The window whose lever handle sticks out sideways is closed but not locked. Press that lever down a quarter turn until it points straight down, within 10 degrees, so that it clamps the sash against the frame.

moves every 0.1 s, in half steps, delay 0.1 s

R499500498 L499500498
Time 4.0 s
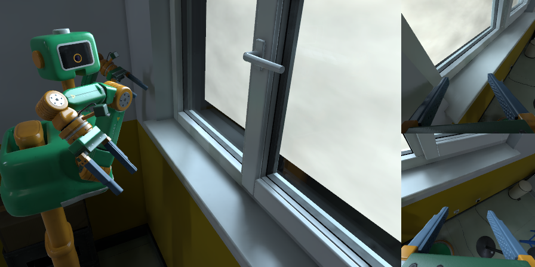C528 R458605390565574485485493401080e440571443 L438604539582551472465504406080e367619560

R512490499494496495500
R532472498482488486500
R553452497469482476500
R569434497460476468480
R577424498453472463500e502508519 L500500497
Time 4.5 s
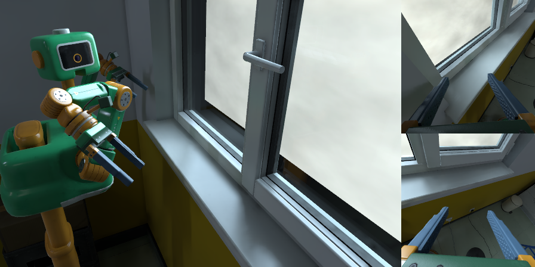C528 R466598390575564480492479403070e440572446 L438604539582551472465504406080e367619560

R580420498452470461500e509508511
R580418498452470461500e520508500
R578418500452472461500e518504494
R577418501451470460500
R575418502450470458500
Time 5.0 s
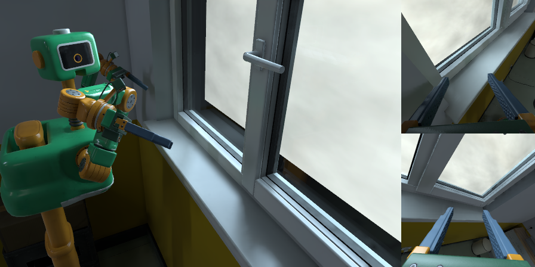C528 R486577390594529482503441419060e443573448 L438604539582550472465504406080e367619560

R574418503450470458500
R572418505451472460500
R572420507454472460500
R573422509452472459500
R573428512452472459500
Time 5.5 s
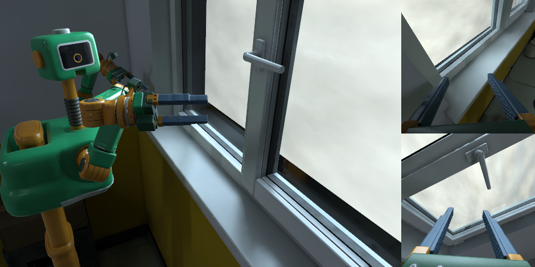C528 R506556392600493504496412452060e446572440 L438604539582550472465504406080e367619560

R571432516451472460500
R565440518456474463500
R552452515465478469500
R533470510477486477500
hold
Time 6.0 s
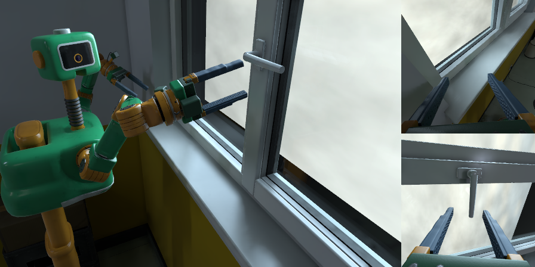C528 R524542396590473533477404485060e454574424 L439604539582550472465504406080e367619560

hold
hold
hold
R499498498
R506496498500504500500
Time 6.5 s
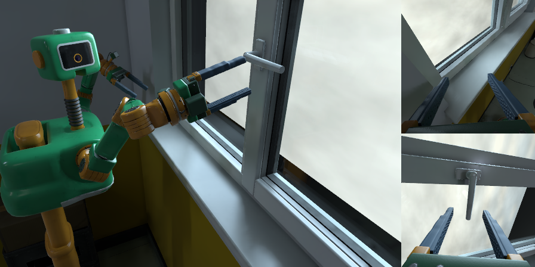C528 R524541397589471534474404487060e455575421 L438604539582551472465504406080e367619560

R536488497504514502500
R562478498508526504500
R573476499508532504500
R562480498508532504482
R543484497507526502500
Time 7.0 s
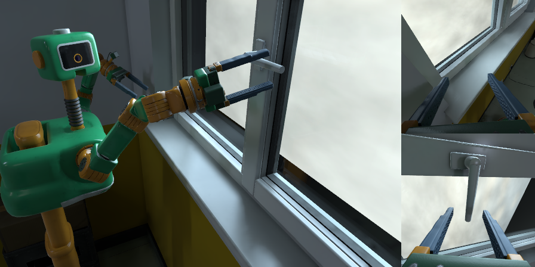C528 R537537396595472517474404487060e458577425 L439604539582551472465504406080e367619560

R525488496506520501500
R509494495
R500498497502504499500
hold
R499498498500500500460
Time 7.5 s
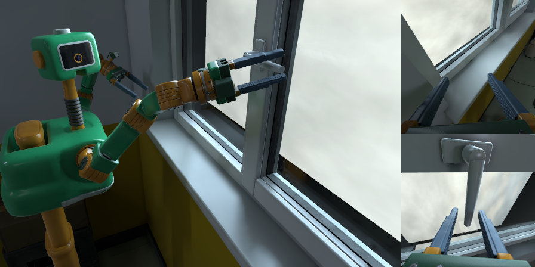C528 R542535396596473505474404487042e460579428 L438604539582551472465504406080e367619560

R499500498500500500460
R496500498500500500460
R496500498500500500479
R497500500
hold
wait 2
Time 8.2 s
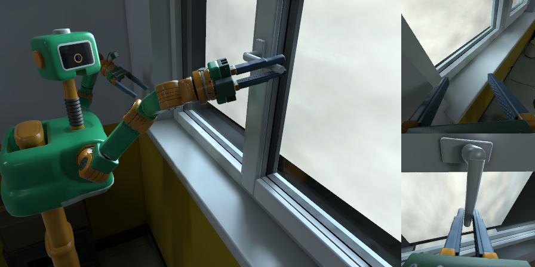C528 R542535396596473505474404487016e460579427 L439604539582551472465504406080e367619560

R504504502504500502500
R512512503509500505500
R516528505521500511500
R519546508534500517500
R517560512538500523500
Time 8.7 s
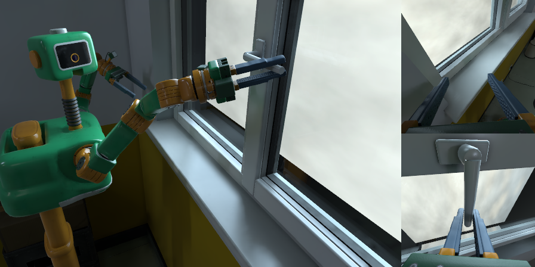C528 R542536396597475502476405478017e461579428 L437603539582550472465505406080e367619560

R515560516540498525500
R512558521539496528500
R508556524538496526500
R506554531538496526500e483492524
R503552536540496525500e482490522
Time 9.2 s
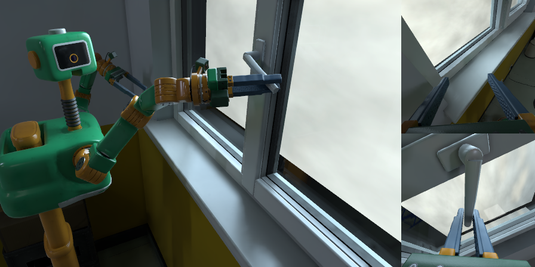C528 R542546397600491496490415448017e459579435 L437604538582550472465505406080e367619560

R500548538540496525500
R495544542540496525500
R492542545538496526500
R487538545540496525500
R483534549540496525500
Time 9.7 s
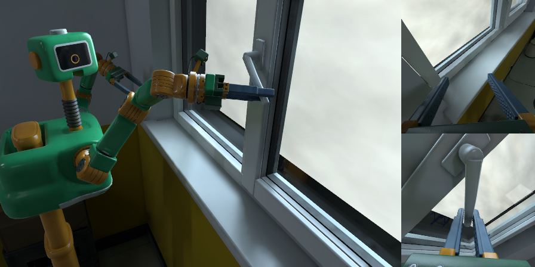C528 R539554402599509496503436423017e455577440 L438603537582551472465505406080e367619560

R481532550538496523500
R478528553538496523500
R476524557540496522500
R474520558540496522500
R474518558540496522500
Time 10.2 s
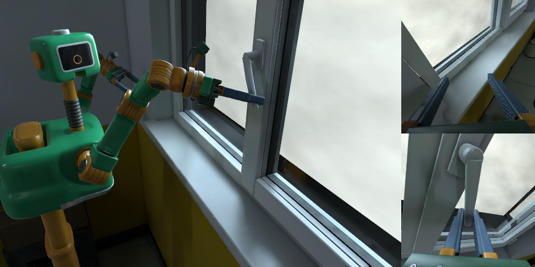C528 R536560409597526503512466406017e452576442 L439603537581551472465505406080e367619560

R473514557536496520500
R475510552531496517500
R477506548527496515500
R477504546523496513500
R479502542517496509500
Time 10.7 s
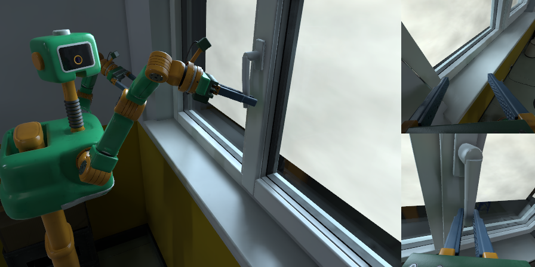C528 R533562416592537511514493401017e450574441 L439603537581551472465505406080e367619560

R481502538513496507500
R483500536512494506500
R483500536509494505500
hold
hold
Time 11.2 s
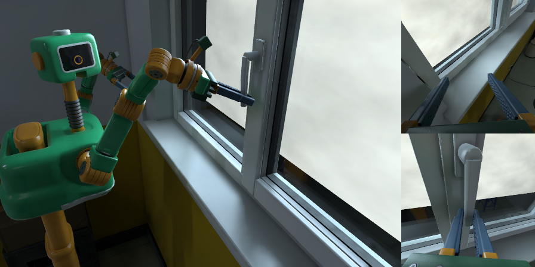C528 R532563418591539515515502401017e450574439 L440603537581551472465505406080e367619560

R485500529504496502500
hold
R487500525
R490502516499496498500
R495502506496496498525
R495502504497498500500
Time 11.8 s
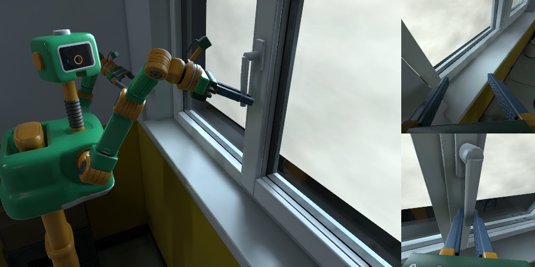C528 R531563418591539515516501401017e450574439 L439603538581551472465504406080e367619560

hold
R500504487
R498506478503500500528
R474502480
R442500484
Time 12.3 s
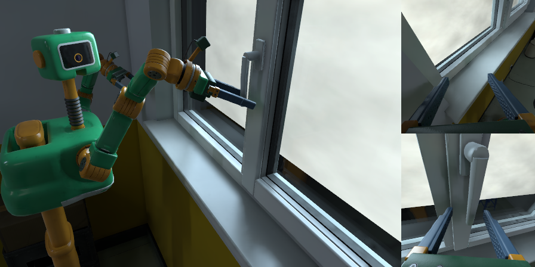C528 R530563418591539515517500401070e451574437 L439604539582551472465504406080e367619560

R414498491
R401498494 L492500506
R409500490
R427502488
R460502488
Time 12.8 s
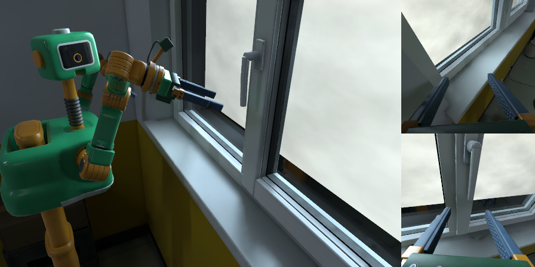C528 R509563416591538515516500401070e441571443 L438604539582551472465504406080e367619560

hold
hold
hold
hold
R496500498
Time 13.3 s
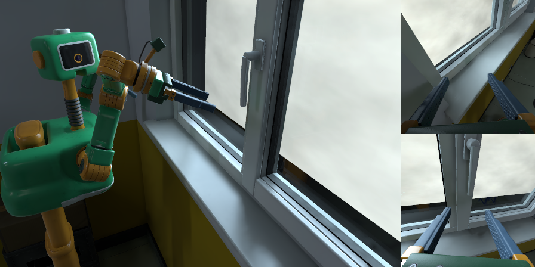C528 R507563415591539515517500401070e439570444 L439604539582551472465504406080e367619560

R495500497
R494500495
hold
hold
hold
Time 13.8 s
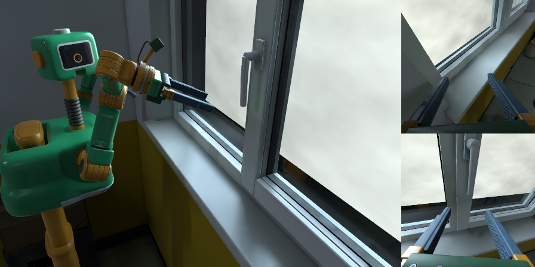C528 R506563414591539516517500401070e439570444 L438604539582551472465504406080e367619560

hold
hold
hold
hold
hold
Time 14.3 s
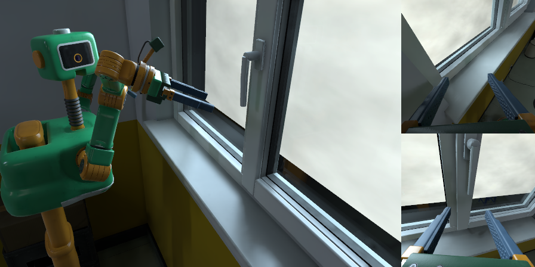C528 R506563415591539515517500401070e439570444 L438604539582551472465504406080e367619560

hold
hold
hold
hold
hold
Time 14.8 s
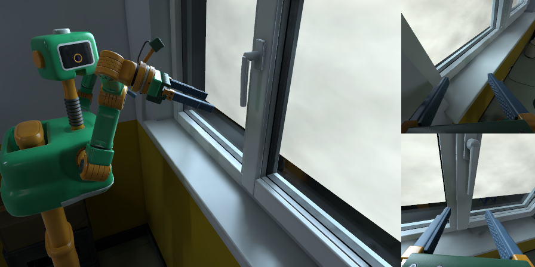C528 R506563415591539515517500401070e439570444 L438604539582551472465504406080e367619560

done
